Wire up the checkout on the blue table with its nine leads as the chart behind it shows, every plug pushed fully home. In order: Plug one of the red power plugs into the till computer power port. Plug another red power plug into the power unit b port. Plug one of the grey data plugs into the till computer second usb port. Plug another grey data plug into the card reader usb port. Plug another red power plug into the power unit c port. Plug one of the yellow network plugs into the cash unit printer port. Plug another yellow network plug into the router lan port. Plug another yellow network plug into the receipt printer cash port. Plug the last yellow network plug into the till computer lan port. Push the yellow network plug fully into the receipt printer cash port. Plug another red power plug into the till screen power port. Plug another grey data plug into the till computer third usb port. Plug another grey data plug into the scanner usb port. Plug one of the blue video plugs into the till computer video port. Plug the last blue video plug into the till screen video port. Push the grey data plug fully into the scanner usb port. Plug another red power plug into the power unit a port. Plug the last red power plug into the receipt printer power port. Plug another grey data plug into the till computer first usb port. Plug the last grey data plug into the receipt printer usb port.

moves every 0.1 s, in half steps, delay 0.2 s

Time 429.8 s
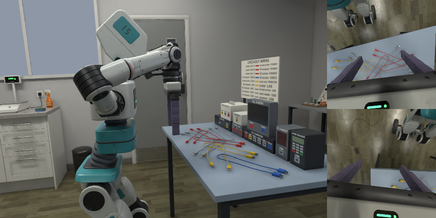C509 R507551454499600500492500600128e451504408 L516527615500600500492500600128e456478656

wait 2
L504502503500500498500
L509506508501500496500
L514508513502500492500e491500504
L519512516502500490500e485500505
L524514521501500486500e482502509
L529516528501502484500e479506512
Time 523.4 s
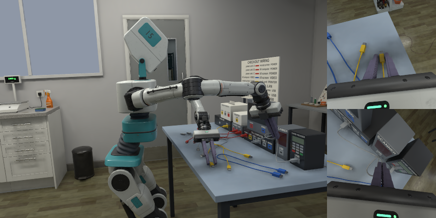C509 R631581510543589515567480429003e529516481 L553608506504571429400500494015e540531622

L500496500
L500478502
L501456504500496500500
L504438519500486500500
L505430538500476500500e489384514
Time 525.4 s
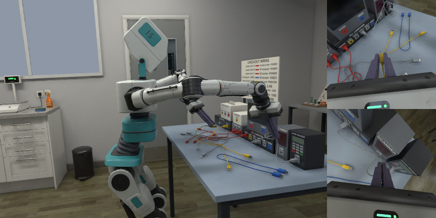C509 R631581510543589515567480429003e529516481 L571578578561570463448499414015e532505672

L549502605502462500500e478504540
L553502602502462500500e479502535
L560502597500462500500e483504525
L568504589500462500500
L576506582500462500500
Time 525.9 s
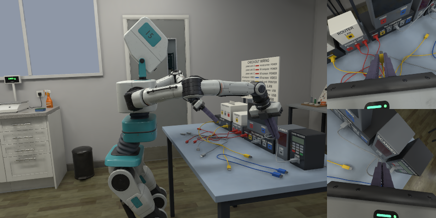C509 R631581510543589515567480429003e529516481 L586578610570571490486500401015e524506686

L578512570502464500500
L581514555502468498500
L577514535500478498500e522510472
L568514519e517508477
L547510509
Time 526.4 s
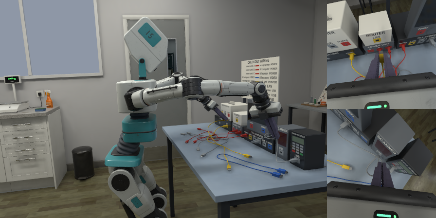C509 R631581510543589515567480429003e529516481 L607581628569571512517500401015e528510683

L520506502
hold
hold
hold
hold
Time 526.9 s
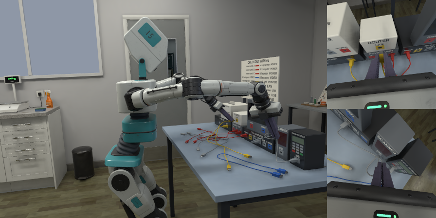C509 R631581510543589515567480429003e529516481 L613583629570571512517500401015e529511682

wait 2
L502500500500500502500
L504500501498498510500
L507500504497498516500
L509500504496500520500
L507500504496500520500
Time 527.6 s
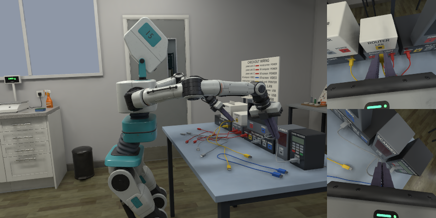C509 R631581510543589515567480429003e529516481 L614583629566574512518500402015e529510681

L504500501
hold
L500500500500500500500
hold
L500500500
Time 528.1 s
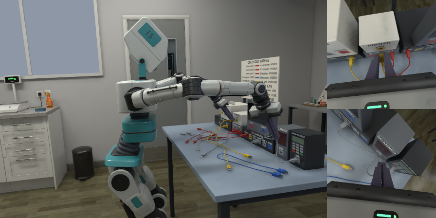C509 R631581510543589515567480429003e529516481 L615583630558581510518499402015e530510680

hold
L504500501
L508500502
L510500502
L510498502
L512498500
L516500501
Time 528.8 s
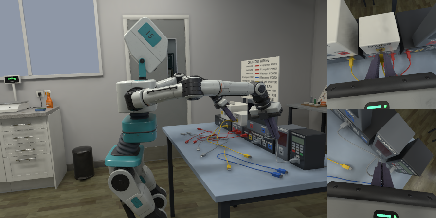C509 R631581510543589515567480429003e529516481 L617583630558581510518499402015e531511679

L526502505
L535502507
L535504507
hold
L518508503
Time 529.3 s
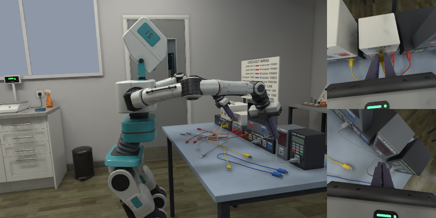C509 R630580510543589515567480429003e529516481 L618582630555583510518500402015e532511677

L510508502
hold
L510506502
hold
hold
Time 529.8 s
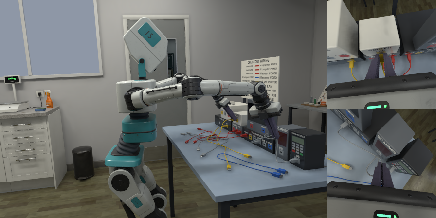C509 R630581510543589515567480429003e529516481 L619582630557581510518500402015e531511678

L516504503499500504500
L520500502498500508500
L520502504502500492500
L520502504503500476500e494494509
L526502505501500486500
L532500504500500502500
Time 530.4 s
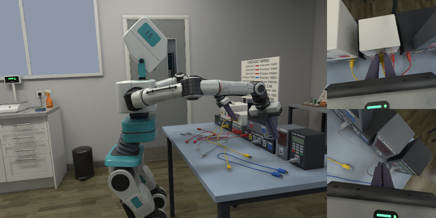C509 R630581510543589515567480429003e529516481 L619582630558581511518500402015e531510678

L532500504500500502500
L530500504
L518500503
L508500502
L506498501
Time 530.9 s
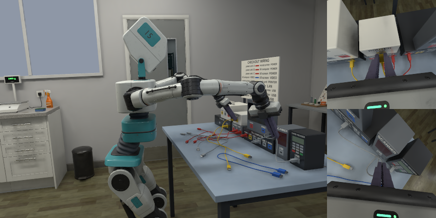C509 R630580510543589515567480429003e529516481 L619582630556582511518501402015e532510676

hold
hold
L484498497
L461500492
L427498488
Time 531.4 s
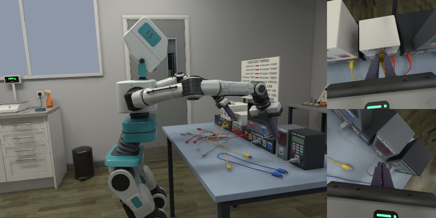C509 R631581510543589515567480429003e529516481 L619582630558581511518500402015e531510678

L419492488e479480524
L441464490e478468518
L470432496e480464510
L512428502e490472498
L547450507e503486486
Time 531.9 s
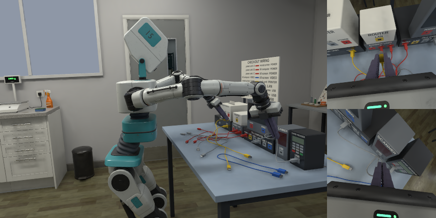C509 R631581510543589515567480429003e529516481 L603577628559580510518500402015e525503683

L566488509
L561524510
L537548507
L512558502
L500554500
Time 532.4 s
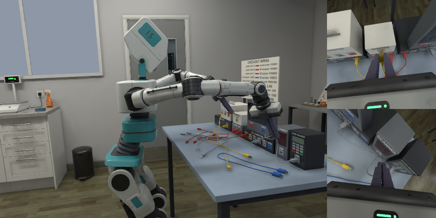C509 R631581510543589515567480429003e529516481 L615570630558581511518500402015e528504679

L500540500
L500522500
hold
hold
hold
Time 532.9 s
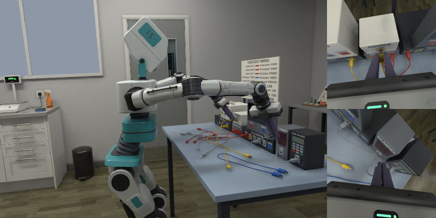C509 R631581510543589515567480429003e529516481 L616582630559580511518500402015e530510679

hold
L506500501
L510500502500502498500
L514500501
L516500503
L522500502500500500500
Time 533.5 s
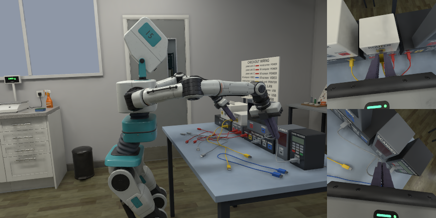C509 R631581510543589515567480429003e529516481 L617582630559580510518500402015e531510679

L530500504
L528500503
L524502505
L516502503e498492500
L508502502e498492502
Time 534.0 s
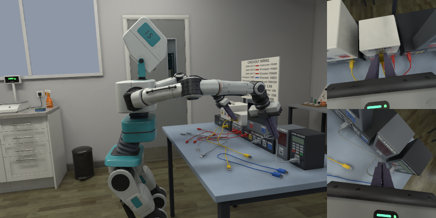C509 R630581510543589515567480429003e529516481 L619582630557582511518500402015e532511677

hold
L508500502
hold
hold
L514500503499500504500
L520500502499500506500
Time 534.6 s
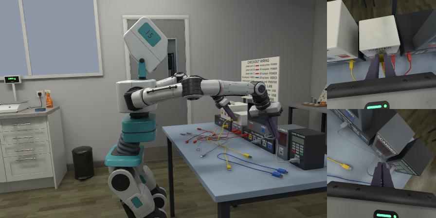C509 R631581510543589515567480429003e529516481 L619582630559580511518500402015e531510678

L520502504502500492500
L520502504505500476500
L526502505503500486500
L532500504500502502500
L530500504499502504500
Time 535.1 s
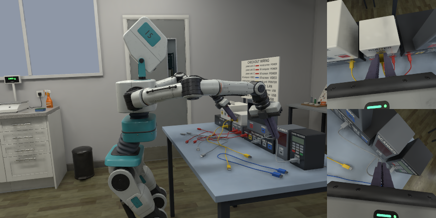C509 R630581510543589515567480429003e529516481 L619583630562578512518501402015e531510677

L528500503
L516500503
L506500501
L504500501
hold
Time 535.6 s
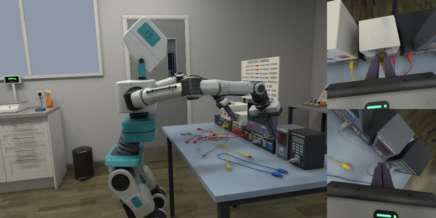C509 R630581510543589515567480429003e529516481 L619582630558581511518501402015e532510677

hold
L482498497
L455500491e487486516
L419500486e482480521
L419504488e484486521
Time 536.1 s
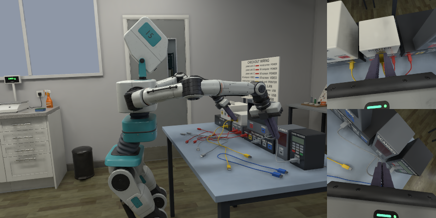C509 R631581510542589515567480429003e529516481 L619583630560579511517501402015e531510678

L464524495500500500500
L516534503
L547522507
L558498507
L540478506
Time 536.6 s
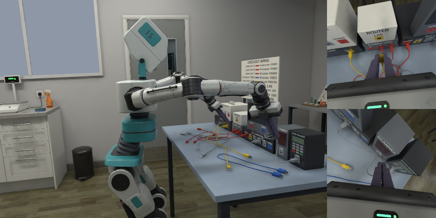C509 R631581510543589515567480429003e529516481 L609587629560579511517501401015e530510680

L518470502500500498500
L506478501
hold
hold
L500500500
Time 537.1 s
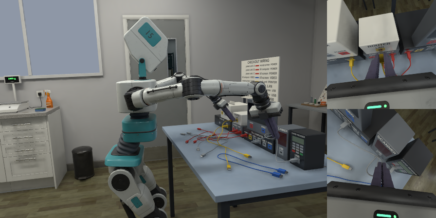C509 R631581510543589515567480429003e529516481 L616583630561579511517501401015e530509679

hold
L504500501500500498500
L510500502
L514500503500500498500
L516500503
L522500502
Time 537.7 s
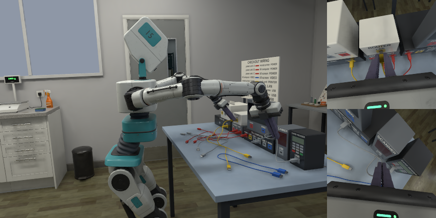C509 R631581510543589515567480429003e529516481 L618583630561578511517501402015e530509679

L528500503e507500487
L526500503
L524500505
L514500503501502494500
L506500501
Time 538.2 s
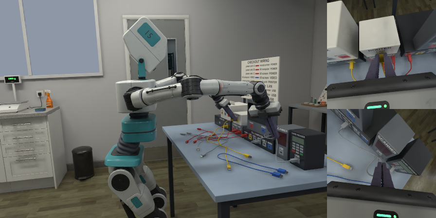C509 R630581510543589515567480429003e529516481 L619583630560579511518501402015e531509677

L504500501
hold
hold
L512500500499500504500
L516500501
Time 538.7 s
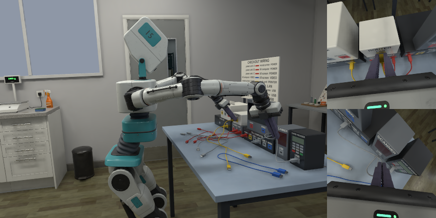C509 R631581510543589515567480429003e529516481 L619583630561578511517501401015e531509678

L518502503502500490500
L518504503504502478500
L522502504503502486500
L526500503500500502500
L520498502499500506500
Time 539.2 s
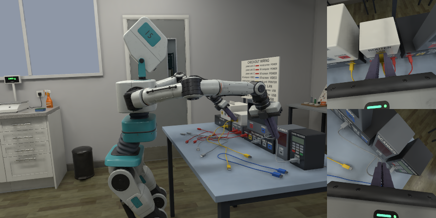C509 R630581510543589515567480429003e529516481 L620583631565575512517501401015e531510678

hold
L508500502e498494500
L498500500
L496500499
hold
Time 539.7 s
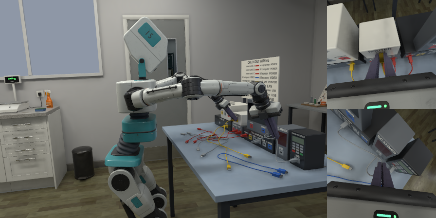C509 R631581510543589515567480429003e529516481 L620583631563577512517501401015e531509677

hold
hold
L496500497500500500510
hold
hold
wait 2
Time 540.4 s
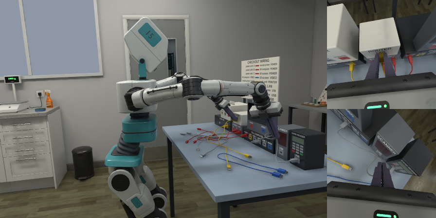C509 R631581510543589515567480429003e529516481 L620583631564576512517501401015e531509677

hold
L498496502
L482478498
L461460492500502500500
L441450478500512500500
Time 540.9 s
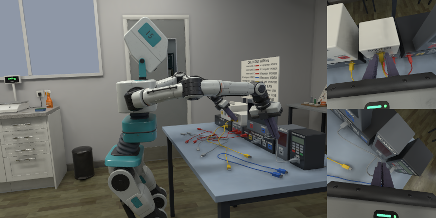C509 R631581510543589515567480429003e529516481 L619582630563576512517501401025e530508678

L429452466500522500500
L422470450500530498500e472476527
L421490434500534498500e480482517
L433506417500534500500e498492498
L451516407498534500500e514502480
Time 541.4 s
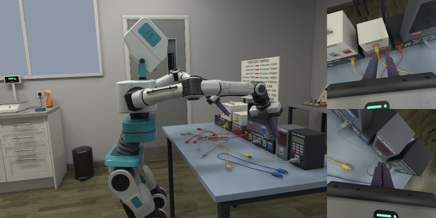C509 R631581510543589515567480429003e529516481 L601571621566575500499501400025e523501685

L469520398498534498500e525506468
L482522393498534498500e532510453
L495520391498534500500e533510447
L503518391498534500500
L509516392498534498500
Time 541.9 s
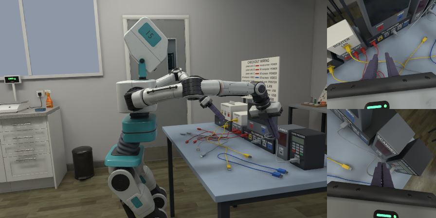C509 R631581510543589515567480429003e529516481 L592575597564574481470501405025e528502678

L513518392498534498500e530524443
L513522394496534497500e526524440
L511524394496534497500e523524437
L510528396496534497500e521530435
L509534400496534497500e519538436
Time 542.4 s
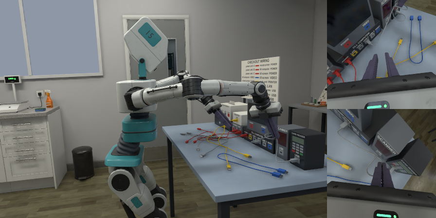C509 R631581510543589515567480429003e529516481 L594580567556573460441501419025e537507662

L506550416496532499500e515546444
L505562434496528499500
L502566460498522498500
L501560484498516498500
L501536496
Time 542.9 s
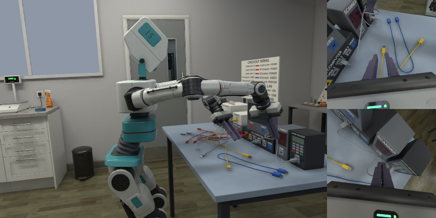C509 R631581510543589515567480429003e529516481 L596592542542571444420500440025e542518645

L502512500498502500500
hold
hold
L518506479500508500500
L533512458502516500500
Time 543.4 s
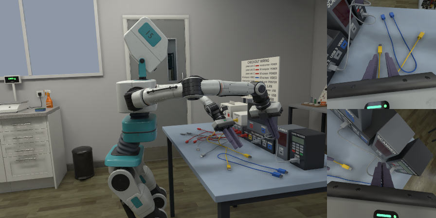C509 R631581510543589515567480429003e529516481 L596601539538570440416500446025e542525643

L532522453500518500500
L525528464500516500500
L516530479
L506526489
L503516496
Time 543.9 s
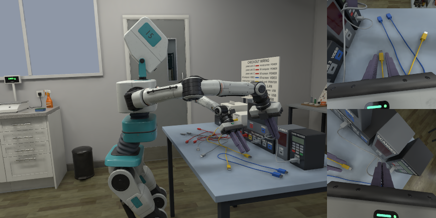C509 R631581510543589515567480429003e529516481 L604606530529571436409499458025e541540632

hold
hold
L500500500500500500475
hold
hold
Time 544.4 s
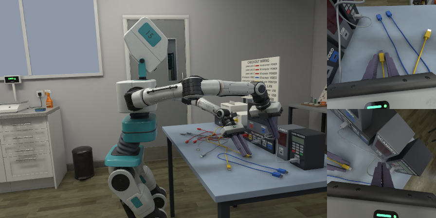C509 R631581510543589515567480429003e529516481 L604609530530571436409500458025e541541631

hold
L500496500
L500478500
L498456502500498500500
L491436513502490500500
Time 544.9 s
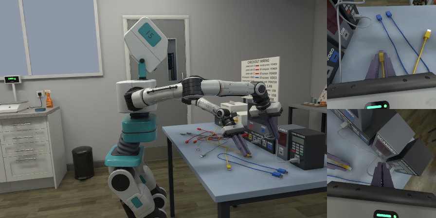C509 R631581510543589515567480429003e529516481 L604607530530571436409500458015e541540631

L481426525506484503500
L465426542511478506500
R498502502500502500500 L454434560517474509500
R483510505499506504500 L452444576518472514500
R464518509500512510500 L458456588517472516500
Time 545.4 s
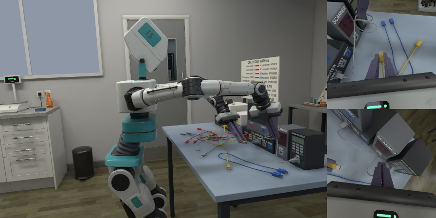C509 R631581510543589515567480429003e529516481 L598590537536575445416500445015e542521637

R446528516499520516500 L469468598517472516500
R435536522498524520500 L479476606515472515500e478448549
R434544526500526520500 L489482610513474515500e477458553
R437550528502526523500 L493488611511474514500
R445560532504526523500 L493494611508474512500
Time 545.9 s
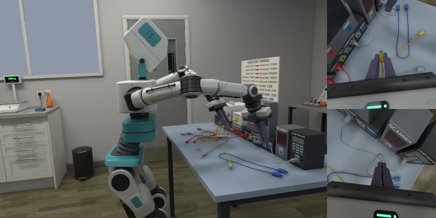C509 R618588514533594508556487418003e528513479 L589579562538586466434500425015e536500650

R457564532504526521500 L493496611506476509500
R468562528502524519500 L493496609505476505500
R478556520503518515500 L489498608504476503500e465482566
R490546510502510509500 L487498608500478500500e457484573
R497534506502504502513 L485496605498478498500
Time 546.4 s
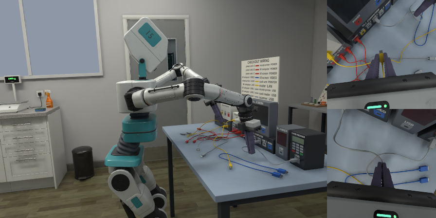C509 R605606522514599504535499406003e532518484 L586578596538590481455500411015e527492671

R500518502 L484498605499478496500
L484498605499480494500e449524586
L485498605498480491500e445548593
L489498606498478489500e440556588
L493498607498480487500e433560581
